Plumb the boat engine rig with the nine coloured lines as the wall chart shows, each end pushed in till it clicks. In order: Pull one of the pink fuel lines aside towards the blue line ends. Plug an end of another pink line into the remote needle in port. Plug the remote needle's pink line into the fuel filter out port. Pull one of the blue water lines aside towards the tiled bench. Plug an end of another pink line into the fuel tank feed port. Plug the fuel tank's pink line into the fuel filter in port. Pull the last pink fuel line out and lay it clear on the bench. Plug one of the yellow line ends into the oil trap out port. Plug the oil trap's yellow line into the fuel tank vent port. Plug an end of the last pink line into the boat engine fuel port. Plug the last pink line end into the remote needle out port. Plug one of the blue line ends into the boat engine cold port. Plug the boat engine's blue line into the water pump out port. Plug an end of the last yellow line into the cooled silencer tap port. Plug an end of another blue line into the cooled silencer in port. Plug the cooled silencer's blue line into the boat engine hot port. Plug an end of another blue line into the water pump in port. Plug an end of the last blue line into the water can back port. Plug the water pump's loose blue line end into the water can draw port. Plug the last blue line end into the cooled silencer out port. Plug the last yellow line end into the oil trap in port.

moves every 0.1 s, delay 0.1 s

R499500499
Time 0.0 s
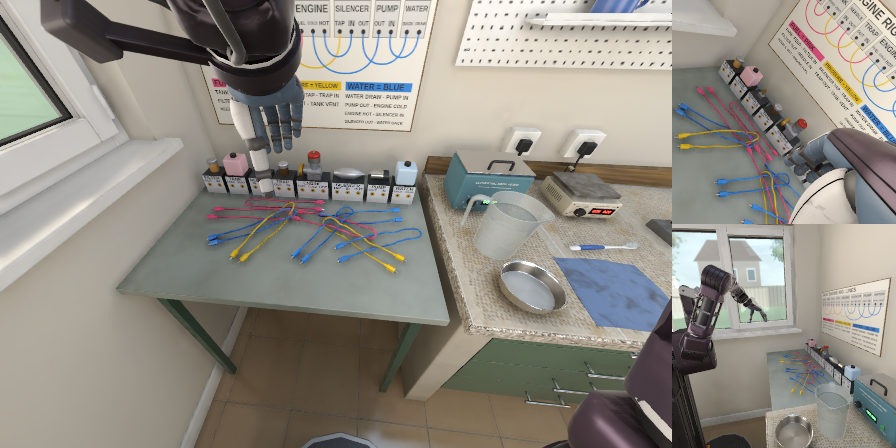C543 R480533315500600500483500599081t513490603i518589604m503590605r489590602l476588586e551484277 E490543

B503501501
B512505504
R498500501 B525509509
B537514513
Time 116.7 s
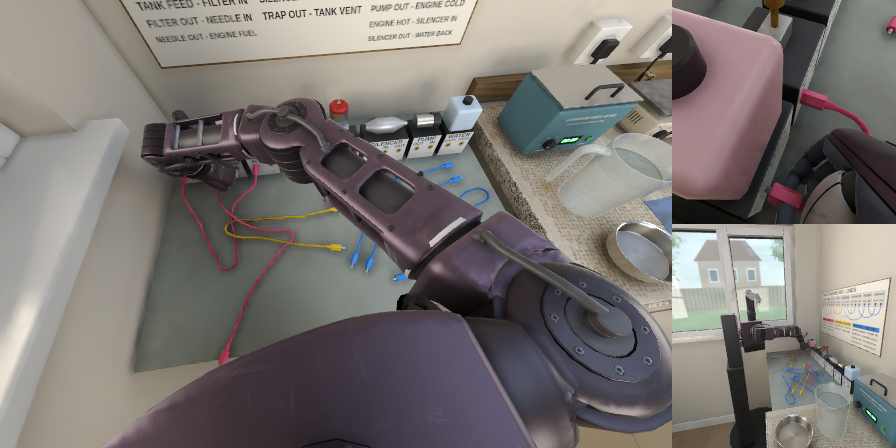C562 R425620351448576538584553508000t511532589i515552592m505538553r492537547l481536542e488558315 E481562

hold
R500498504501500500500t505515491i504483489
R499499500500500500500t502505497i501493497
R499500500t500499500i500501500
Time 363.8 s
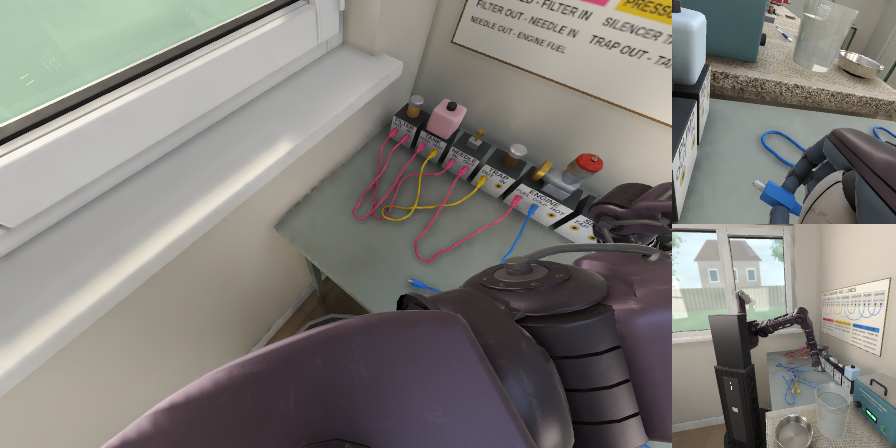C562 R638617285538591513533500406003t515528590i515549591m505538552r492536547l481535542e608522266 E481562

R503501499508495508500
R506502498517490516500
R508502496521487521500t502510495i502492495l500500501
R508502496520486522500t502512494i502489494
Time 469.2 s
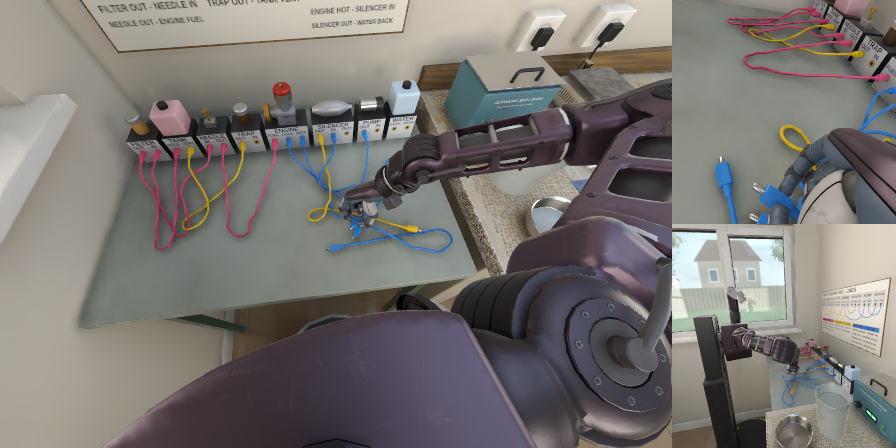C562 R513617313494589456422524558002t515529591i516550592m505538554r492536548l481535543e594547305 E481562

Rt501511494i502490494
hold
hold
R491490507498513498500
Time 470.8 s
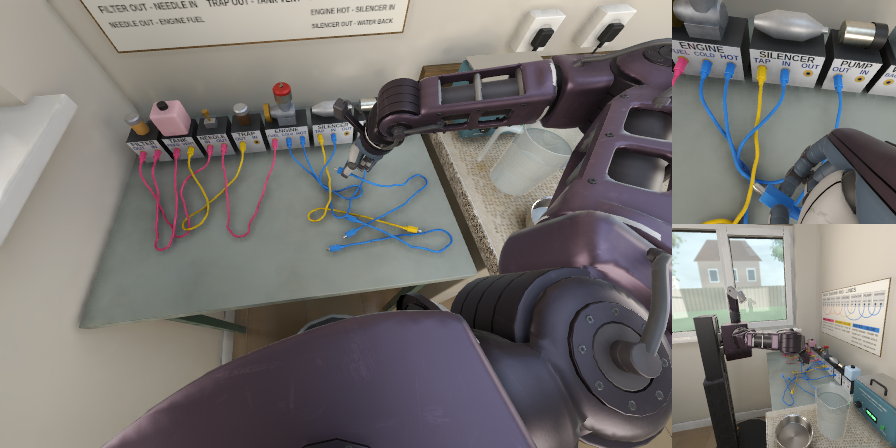C562 R505604342449581472531547583002t514529591i516550592m505538552r492536547l481535543e583541315 E481562

R515498535497534500500
R520491536497534500500t503514492i498487492m500500501
R526487538497534500500t504517489i498486490
R529494536498531500500t505519488i500484488e499495500
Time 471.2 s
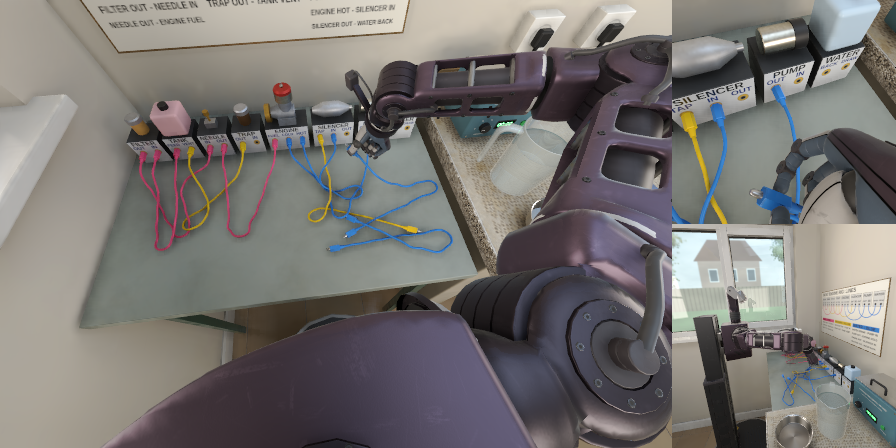C562 R510603355441580492561551561002t513529591i519549592m505538552r492536547l481535543e582541316 E481562

R528508532498527499500t504521486i504481486
R523520526498522499500t504522484i505480484
R518528521498517500500
R514531517499514500500
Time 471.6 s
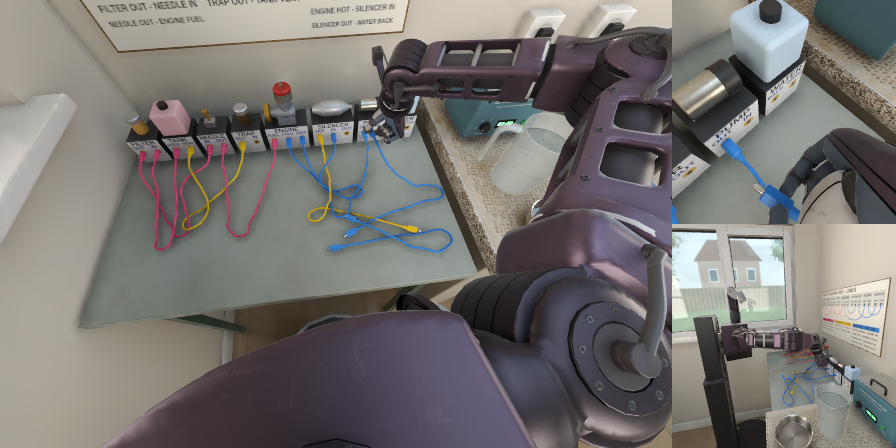C562 R521604369442581512579552532002t515529591i515549592m505538553r492536547l481535543e580541317 E481562

R513531514500512500500t502520486i504482486
R512531513500512500500t503522484i505480484
R511528512500511500500
R507518508500507500500
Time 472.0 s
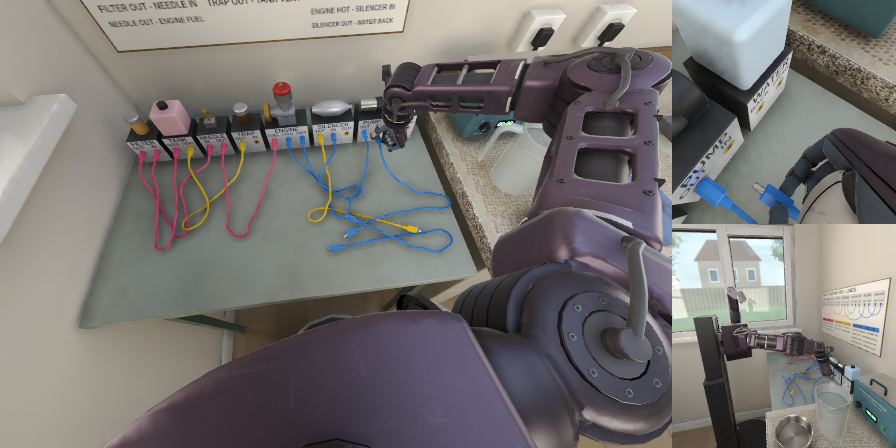C562 R527617376445581521583553517002t515529591i515550592m505538553r492536547l481535543e578546319 E481562

R503507503500503500500t502520486i504481486
Rt501516490i503485490m500500499
Rt501511493i502489493r499500499
Rt501510494
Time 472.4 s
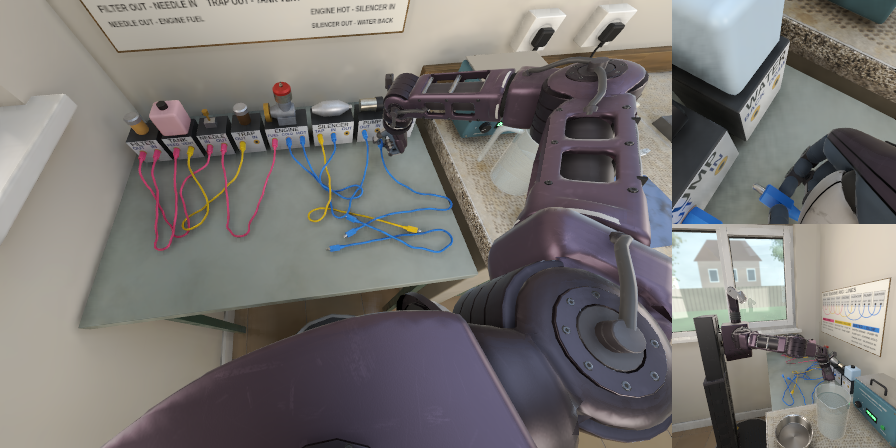C562 R529622379446581524584553511002t515529591i516550592m505538553r492536547l481535543e576549320 E481562

hold
hold
R499499503
R499499508499499500500
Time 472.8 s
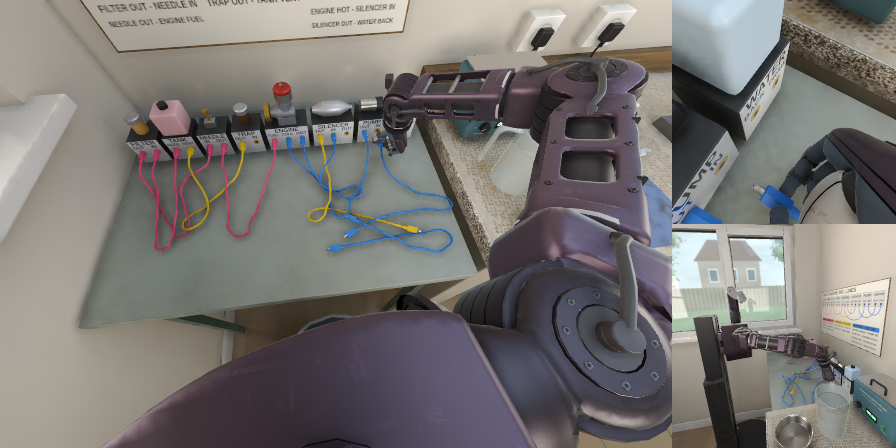C562 R529622378446581524584553511002t514529591i515549592m505538552r491536546l481535542e576549320 E481562

R498498512
R498498512499499500500
R498499512
R498499511
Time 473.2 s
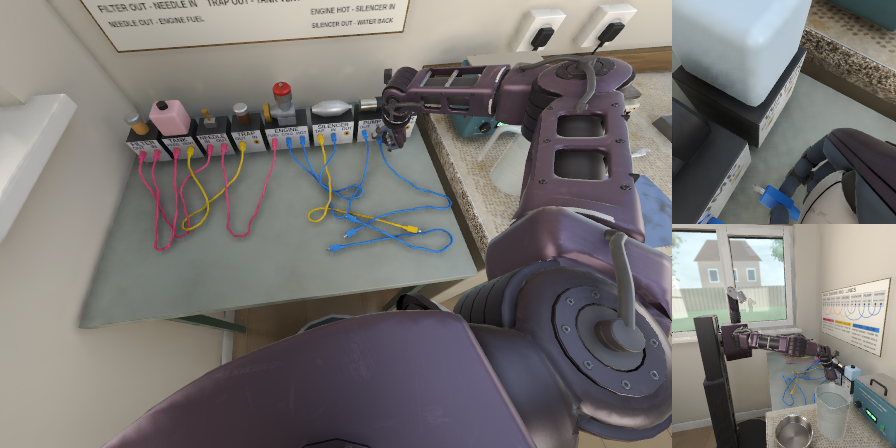C562 R529622383446581522584553511002t514529590i515549592m505538552r491536546l481535542e572549322 E481562

R499499509
R500498506500501500500
R500498503t501512494m500500501r500500501
Rt502514492i503486491
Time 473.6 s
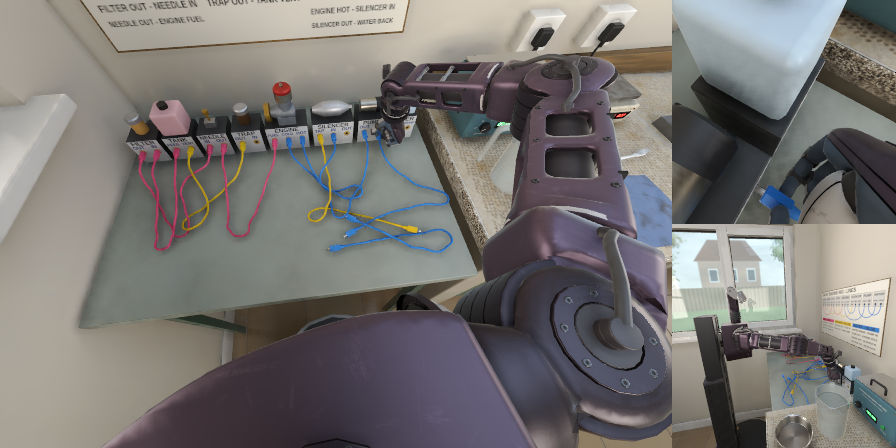C562 R529621387446581522584553510002t514529590i515550592m505538552r491536546l481535542e570550324 E481562

R499499501500500499500t503516491i503484489
Rt504518489i504483487
Rt504520487i504481485
Rt504522486i504479484
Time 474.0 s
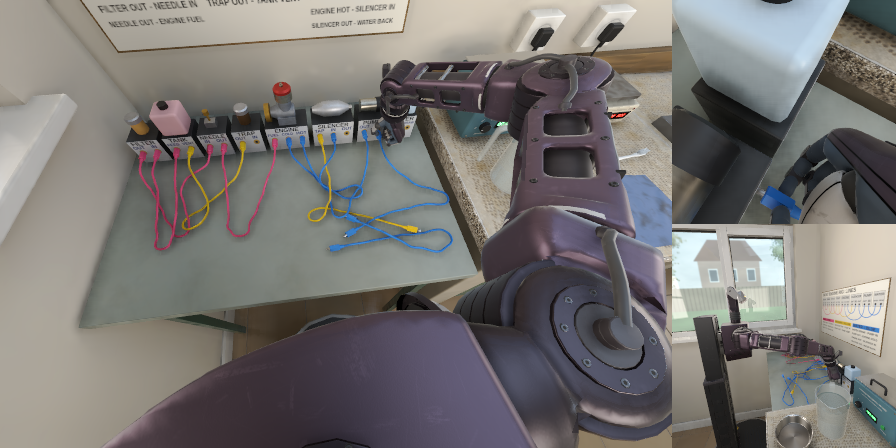C562 R529622387446581522584553510002t513529590i515550592m505538553r491536547l481535542e570550324 E481562

hold
hold
R499498504499501500500i505479483
R499498506499502500500
R498498507499503500500
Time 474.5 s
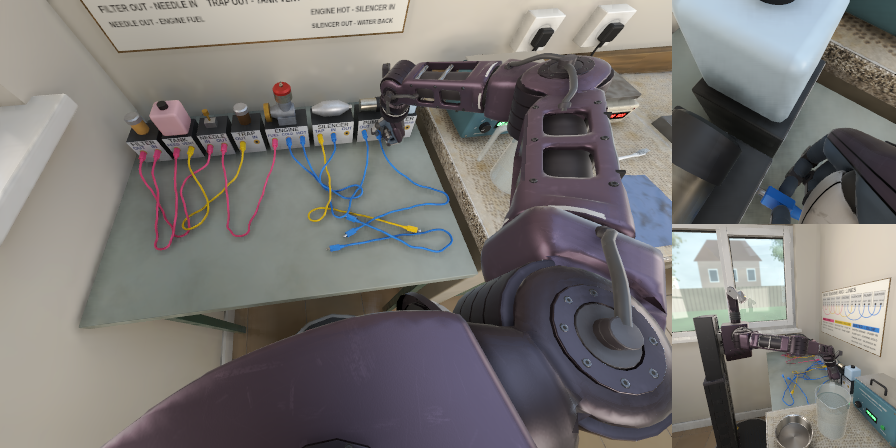C562 R529621387446582522584553509002t513529591i515550592m505538553r491536547l481535542e569550325 E481562

R498498508499503500500
R498498510
R498498509503502500500
R499499504508504500500
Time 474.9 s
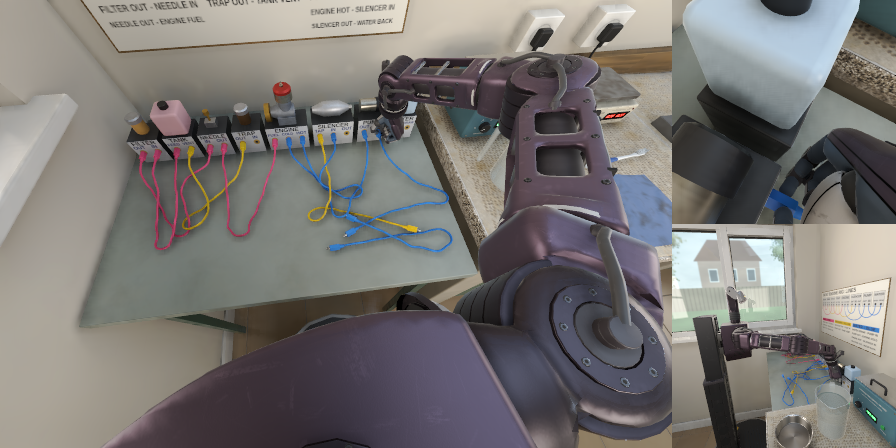C562 R528621390447582522585553506001t511530590i515550592m505538553r491536547l481535542e567550325 E481562

R499498502512506501500
R499498502513507501500
R499498503511507501500e506497497
hold
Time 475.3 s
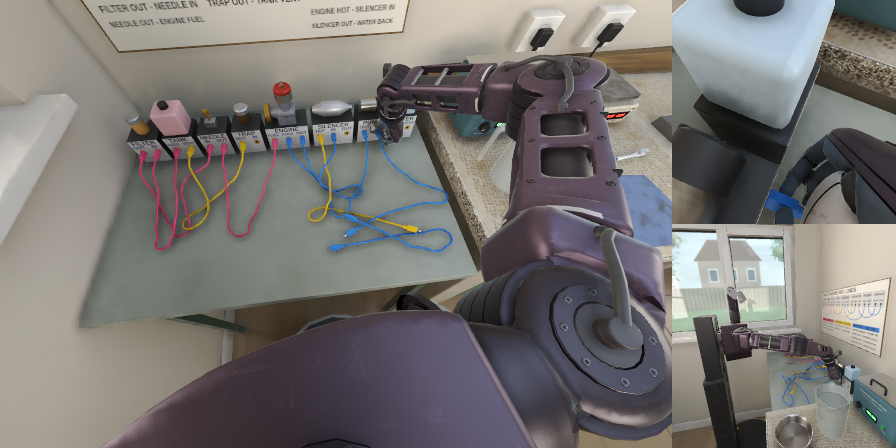C562 R528621390449578535585553507001t510530590i515550592m505538553r491536547l481535542e570550324 E481562

hold
Rt508521486
hold
Rt507518490i504482487
R499498502t503507497i502492496
R499499500500500500500t500499500i500501500
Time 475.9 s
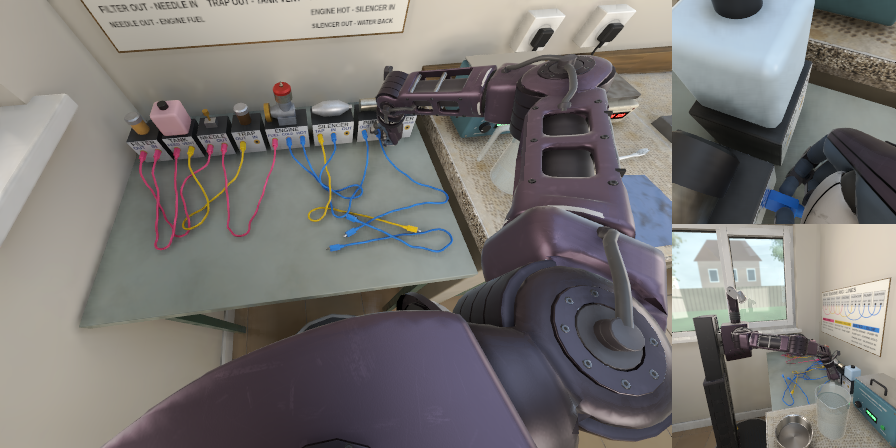C562 R528621390450576541585553506001t510530590i515550592m505538553r491536547l481535542e570550324 E481562

R499499499t500497500i500503500
R499499499t500496500i499504500
R502494495i499503500
R505487491m500500501r500500501l500500501
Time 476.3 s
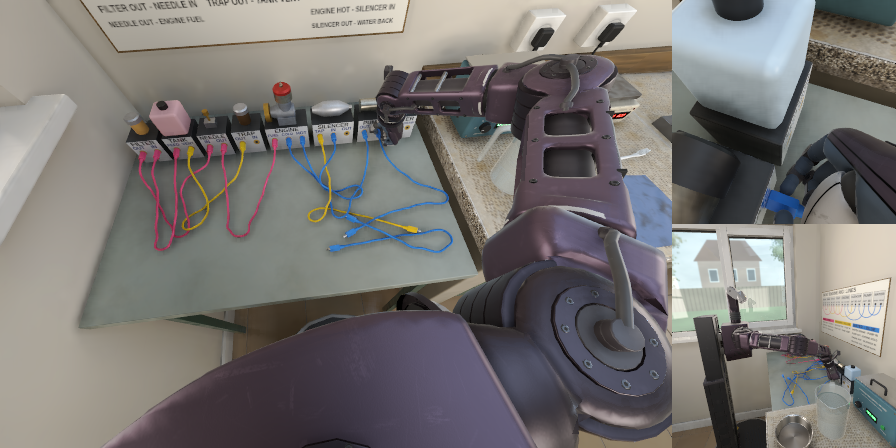C562 R528621389450576540585553506006t510527590i515554593m505538553r491536547l481535542e571549323 E481562

R508483484t502499500i500500499m500499504r500498503l501499503
R508483478t503499500m500500505r500499502
R507488467t503500500m500500505r500499505l501498504
R506492459t502500500m500500505l500500503
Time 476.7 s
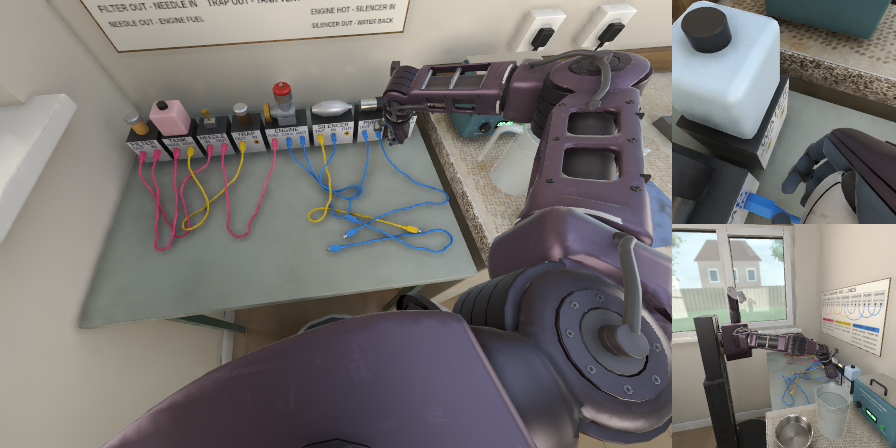C562 R532615383450576541585553506008t512525590i515554592m505537557r491535550l482534545e579546318 E481562

R505494454m500499504
R505495454t501500500r500500502l500500501e525497479
R505496454l500500501e522499480
R505496453m500500501e521501479
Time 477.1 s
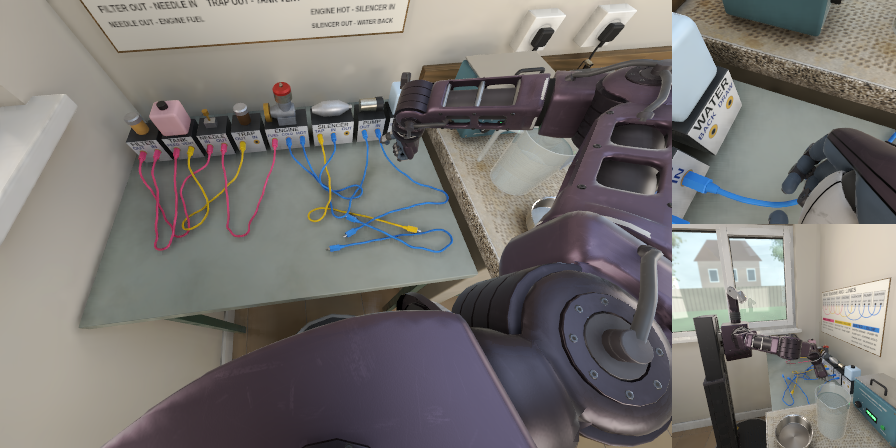C562 R534613367450576541585553506007t514525590i515554592m505536562r491535553l481534548e587546312 E481562

R505495453r500500501l501500501e521502478
R505495455e519502478
R503497469
Rr500499501l500499501
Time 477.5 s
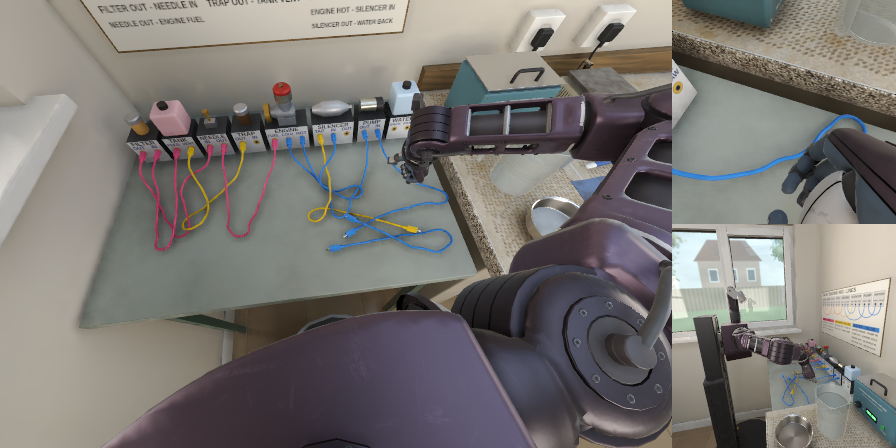C562 R536611348450576541585553506007t514525590i515554592m505536562r491534555l482534549e596546303 E481562

hold
hold
hold
B500500497
